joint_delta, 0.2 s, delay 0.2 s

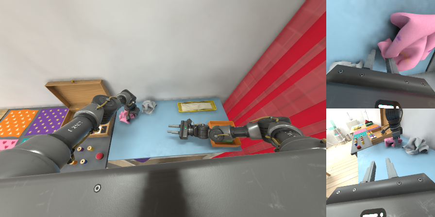R joints 39 42 -104 97 16 13 41, 396 -74 156, 27 92 -28, 96 -29 0, 29. L joints 61 0 -128 24 -43 11 -73, 613 203 18, 12 4 -99, 43 90 9, 30. Torso joints 916. Base. Head -5 57. Camera 120 -6 839, 54 -5 -84, -9 -100 0

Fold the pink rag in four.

L504526523541518468495500 B500500500 E501500
